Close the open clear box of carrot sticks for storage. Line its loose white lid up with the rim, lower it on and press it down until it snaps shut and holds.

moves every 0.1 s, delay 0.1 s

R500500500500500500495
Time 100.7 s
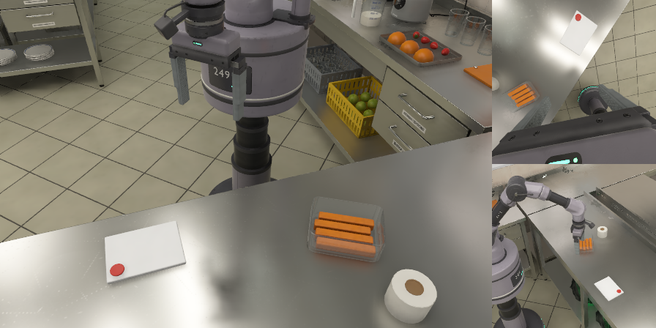C541 R485598404500600500411500546110e496495475

R496503496500502499500
R491509491499505499484
R485515484498510498500
R479520478497515496488
R474525473495520495500
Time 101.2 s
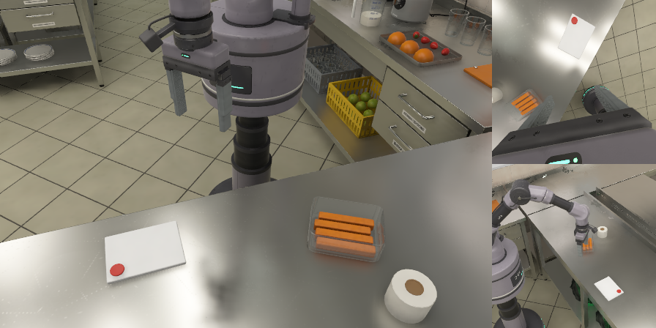C541 R480602399503600498417503556084e493498471

R471528470494524494489
R471527469493527494500
R471526470491527495489
R472525471490527497500
R472525471490528497488
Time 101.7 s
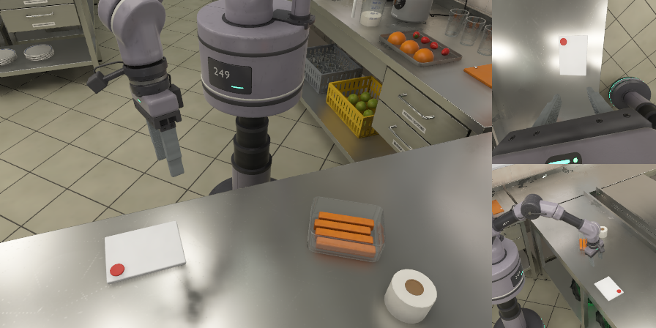C541 R464617383510598484454518587060e482514462

R472526470490528498500
R471527471490527499500
R471530471489527500500
R471534472489527501500
R473535474491525502500
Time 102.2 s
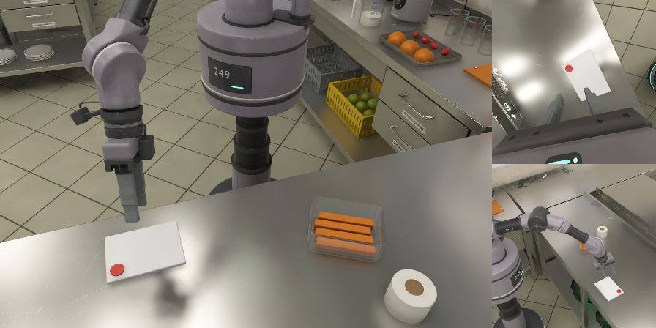C541 R449633367500594466503534594048e475529456

R477533478492520502497
R482528483493514502500
R487523488496508502500
R491516492498504502500
R495510495
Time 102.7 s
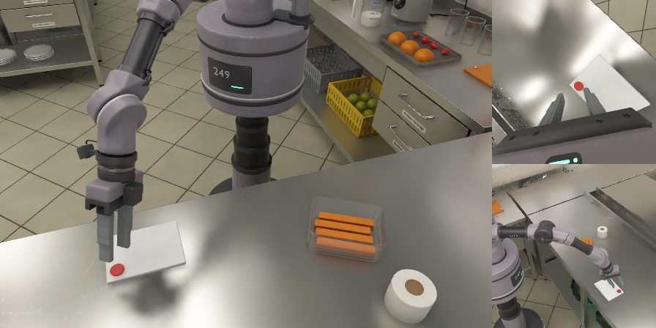C541 R439649358488591460528542586045e473550451

R497506497
hold
hold
hold
R500503501
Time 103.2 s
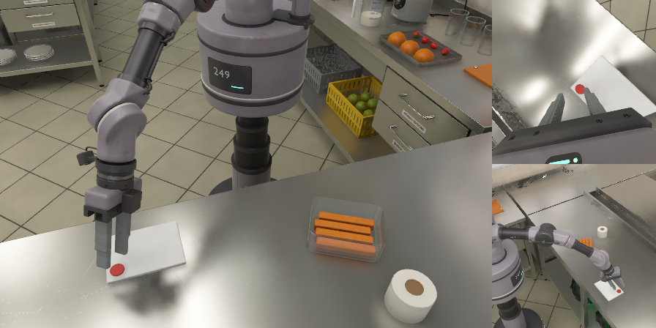C541 R437651357486590459528543586045e473554451

R500508502501500500500
R499512502502500499500
R499513502502501499500
R499511502
R500508501
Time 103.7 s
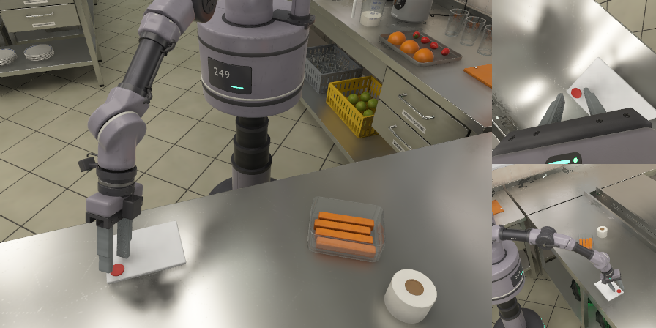C541 R437656357487591461529541586045e473559451

R500505500
R501505500501500500500
R504506504503500499500
R509506509505500498500
R513507514507500497500
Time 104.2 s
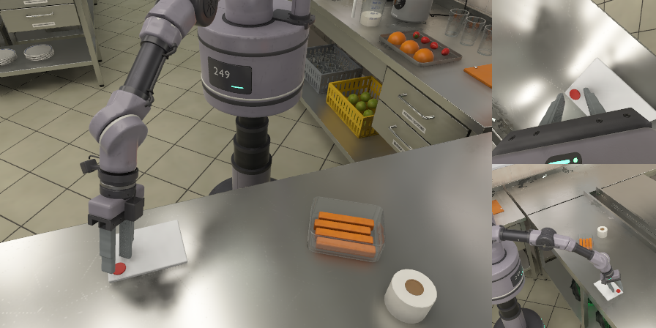C541 R438658359488593464530538588045e473562451

R516507516509500497500
R518507518510500496500
R519508519511500496500
R520508520511500496500
R519508520511500496500
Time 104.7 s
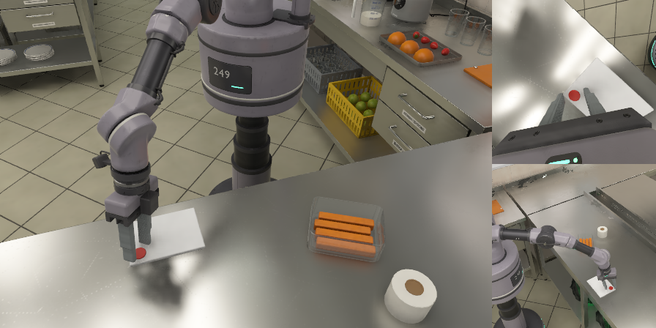C541 R447659368493598481531521593045e476560450

R518508519510500496500
R517507517509500497500
R515507515509500497500
R511506512507500497460
R506505507503500499460
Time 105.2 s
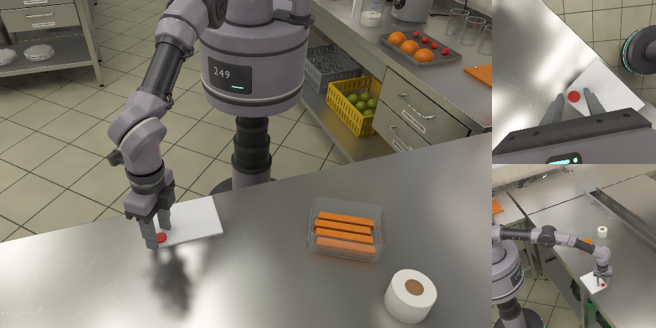C541 R456661377499600498532502595045e478562449

R503504502501500500460
R502504501
R500504500500500500472
hold
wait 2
R500500500
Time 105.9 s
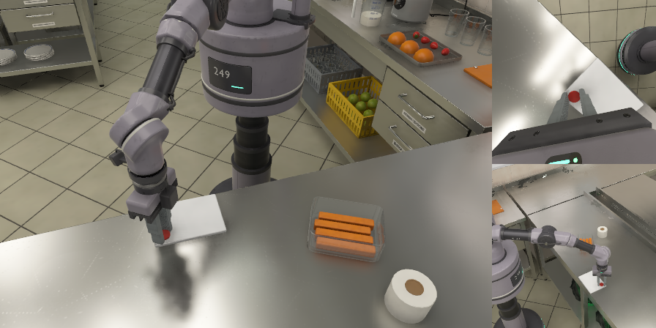C541 R457661378500600500532500595026e479563449

R500495500500499500500
R501484500500498500500
R504473499500495500500
R512465495501486500500
R521463492501477499500
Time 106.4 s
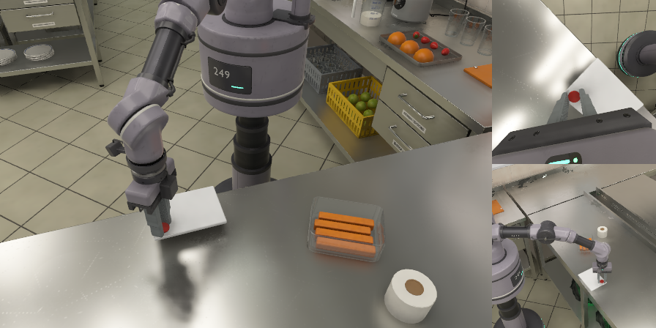C541 R458652378500600499525501597026e479555449

R534468490501472499500
R545476490501470500500
R551486490501469500500
R552494492500469499500
R551498494500469499500
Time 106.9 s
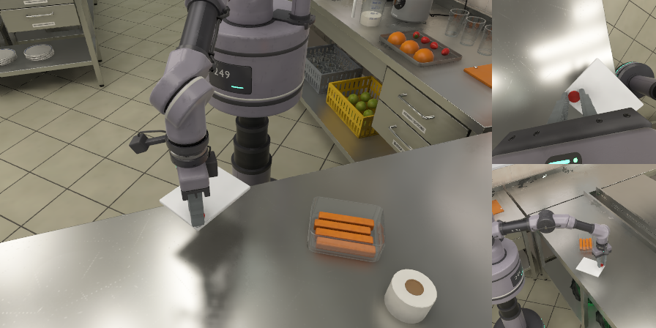C541 R480639372499600500470500595026e490546447

R551499496500469499500
R550500499500469499500
R549500501500469500500
R547499503500469500500
R546500506501469499500
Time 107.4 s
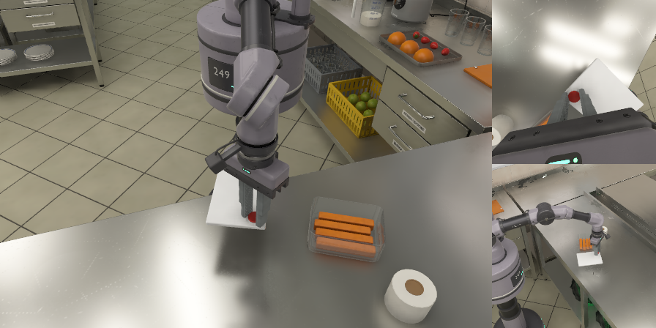C541 R508639371499600499421500561026e505543446

R544500507501469499500
R543499508500470500500
R542499510500470500500
R541500512501469499500
R540500511501469499500
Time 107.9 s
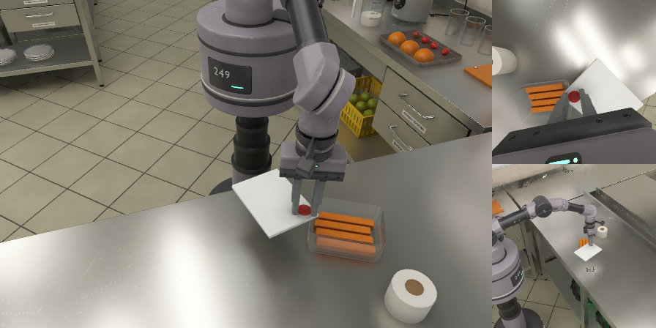C541 R533639376500600499400500504026e518540448

R539500512500469500500
R539500512500469500500
R539500512500470499500
R537501510500473499500
R534502508500477500500
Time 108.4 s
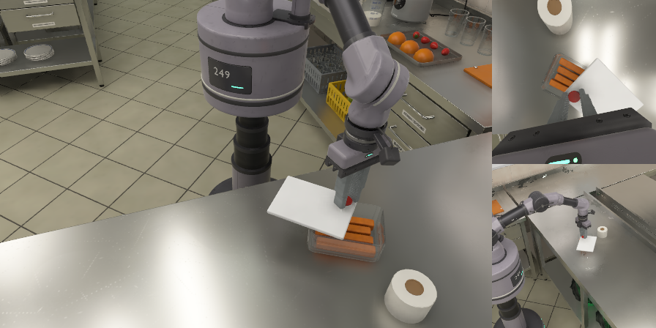C541 R555639382501600499415500447026e530538451

R531503504501485500500
R526502500500493500500
R518502498
R511502498
R505501499500500499500
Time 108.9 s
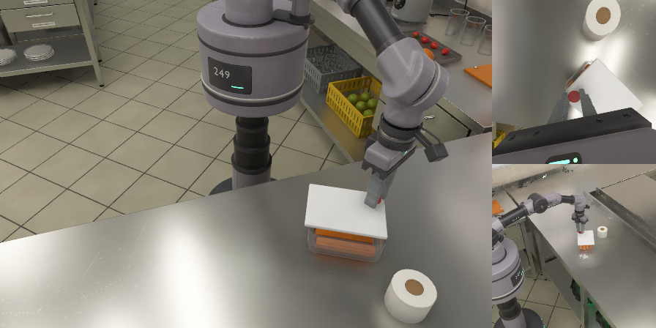C541 R569640384500600500427500431026e538545453

hold
hold
hold
R500503500
R501506499
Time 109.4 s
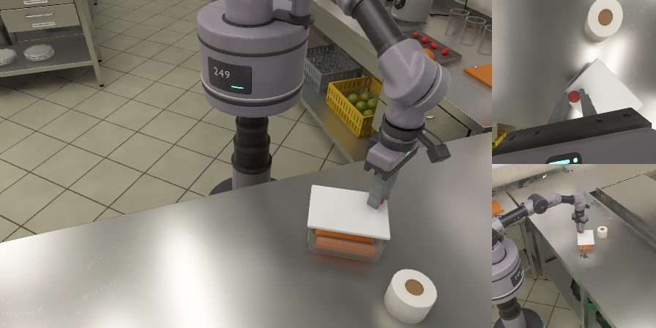C541 R569640383501600500427501431026e539547453

R502508499
R502509499
R501508500
R500506500
R500504500
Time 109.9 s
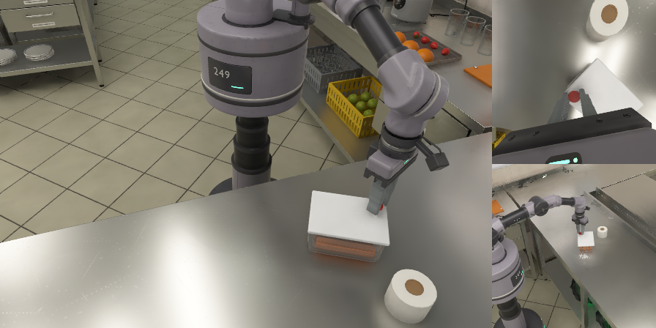C541 R570645383501600500427501431026e539551452

R500502499500500500510
R500501500500500500509
R500501500
hold
hold
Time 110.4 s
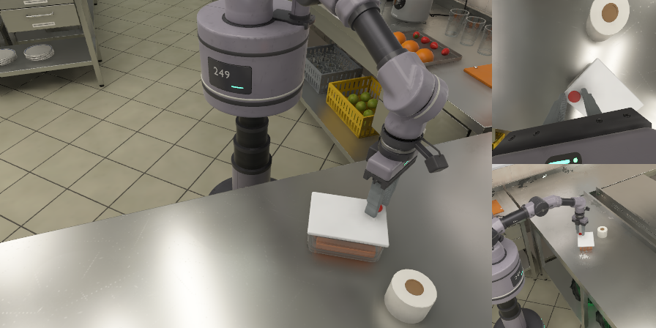C541 R570645383500600500427500431035e539552452

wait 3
R500498500
R499495501500500500540
R490495509500500500540
R483498517500500500540
R487498513501500500540
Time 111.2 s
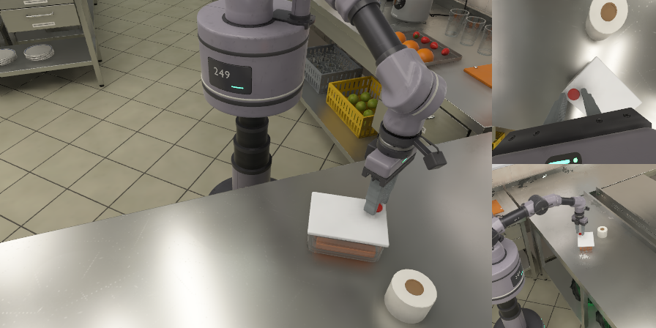C541 R568644385500600500427500431035e538546453

R496499505501500500540
R500501501501500500540
R500500500500500500536
R500499500
hold
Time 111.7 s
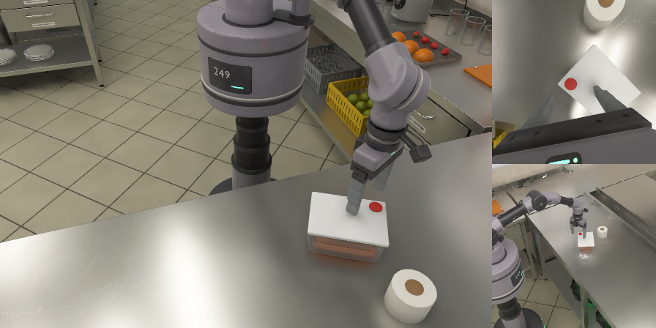C541 R565644388501600500427501431100e537539454

hold
R500501500
R500503500
R500505500
R500506500501500499500
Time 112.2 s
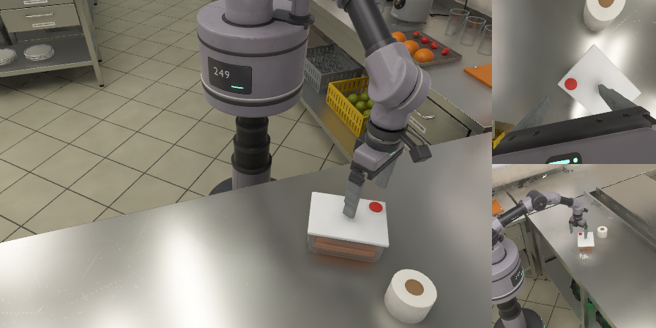C541 R565644388501600500427501431110e537540453

R500507500502500498500
R500508501502500498500
R501511501502500498500
R501513501503500497500
R501514501
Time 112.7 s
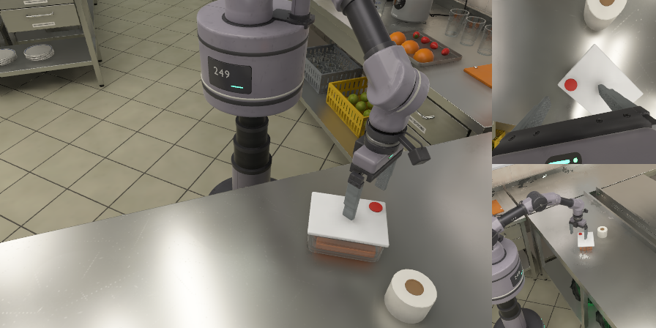C541 R565645388501600500427501432110e537541453

hold
R501514501504500496500
hold
hold
R501510501504500497500
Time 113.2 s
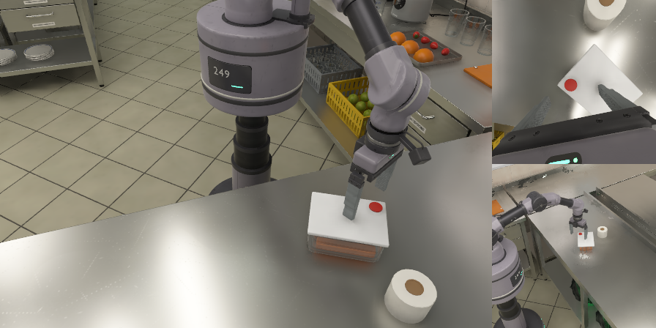C541 R565645388501600500427500432110e537542453

R500506501503500497500
R500501501501500498500
R500497500501500499480
R504495496
R508496492501500499460
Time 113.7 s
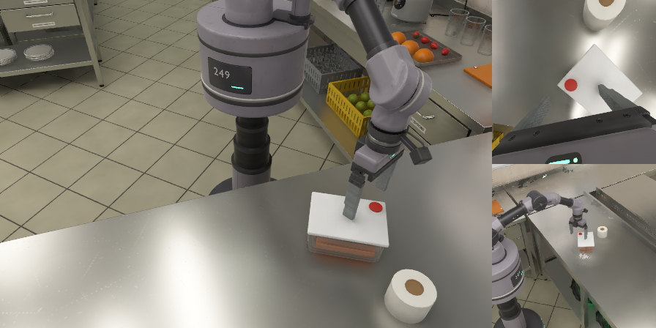C541 R565645388500600500427500432110e538540454

R510500490500500499460
R510502490500499499460
R506503494500500500460
R502504498500500500470
hold
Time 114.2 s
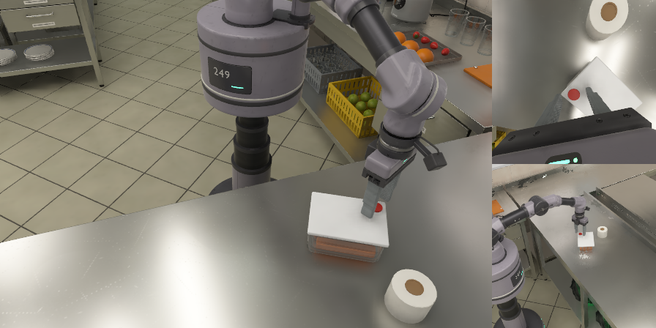C541 R569645384500600501427501432045e539551452

hold
hold
R500500499500500500464
hold
hold
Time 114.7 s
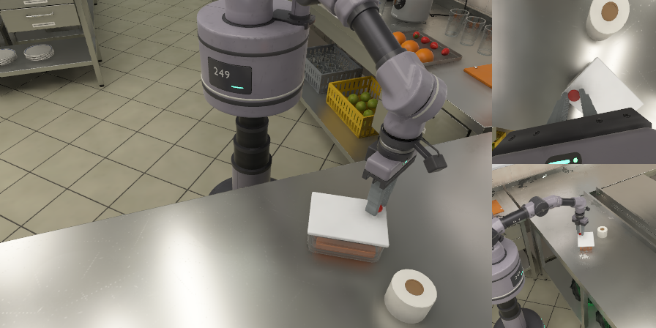C541 R570645383501600501427501431026e539552452

hold
hold
R500499500
R500498500
R500496500
R500496500
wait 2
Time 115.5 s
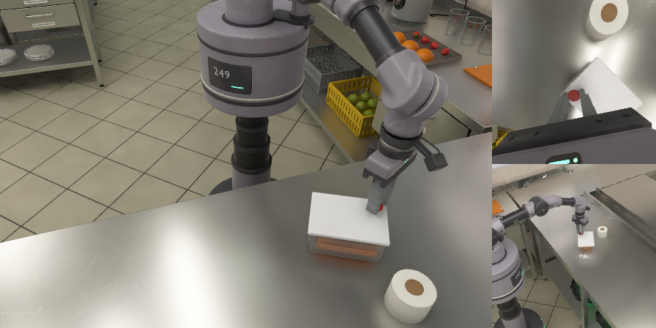C541 R570644383501600501427502432026e539551452

hold
R499500500
R499502500
R500502500
R501502500499500500510
R500501500499500500508
R500500500
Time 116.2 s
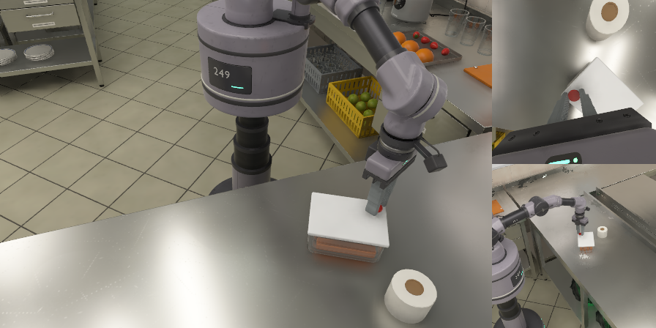C541 R570645383501600500427501431026e539551452

hold
hold
hold
R500499500
R500494500
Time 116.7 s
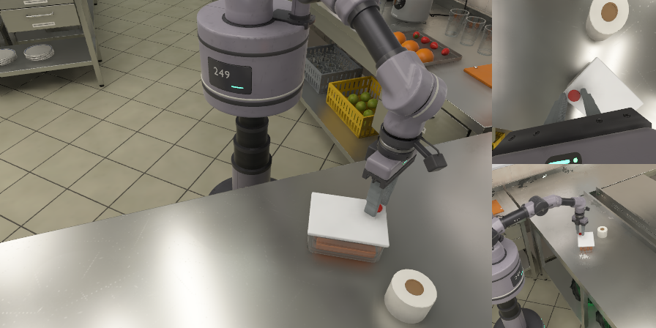C541 R570645383501600500427500431034e539551452

R500488500500500500525
R499479501
R499472502501500500540
R497467506501500500540
R495466511500500500540
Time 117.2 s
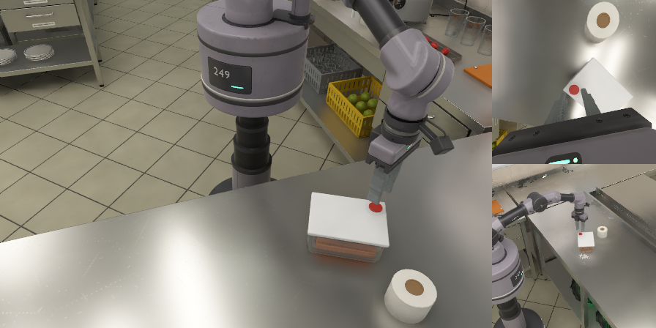C541 R569634384501600500427501431040e539544453

R493467517500500500540
R492469520501500500538
R491475521
R491481519
R494487515
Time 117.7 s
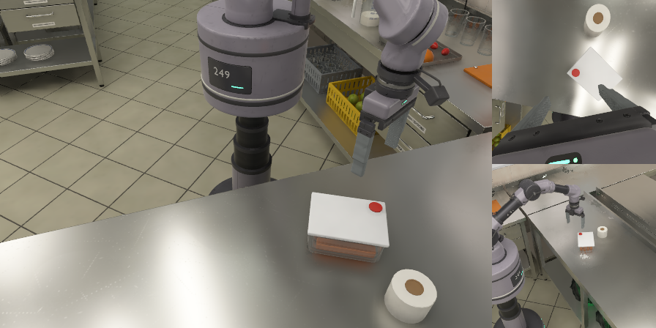C541 R565618394502600499427501431110e535520460

R496492510
R498496505
hold
hold
hold
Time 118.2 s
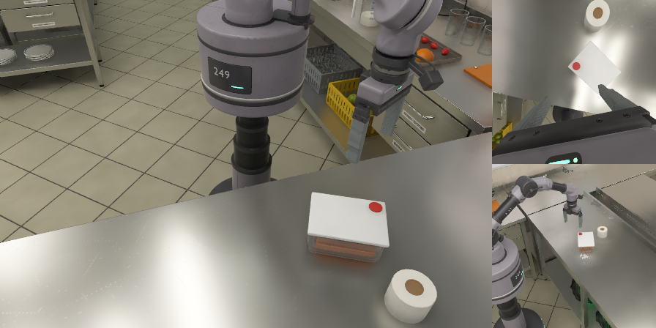C541 R564615397501600500427501431110e534514464

hold
hold
hold
hold
hold
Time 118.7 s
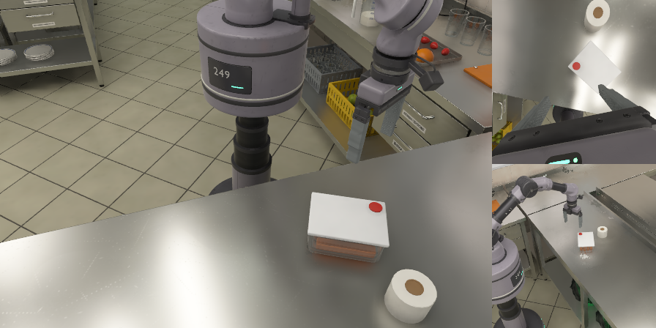C541 R564615397501600500427501431110e534514464

hold
hold
hold
hold
hold
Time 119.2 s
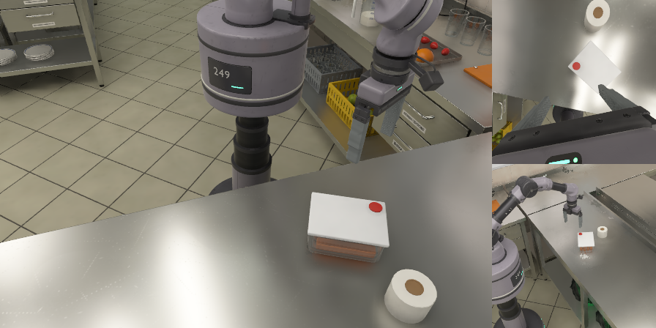C541 R564615397501600500427501431110e534514464

done
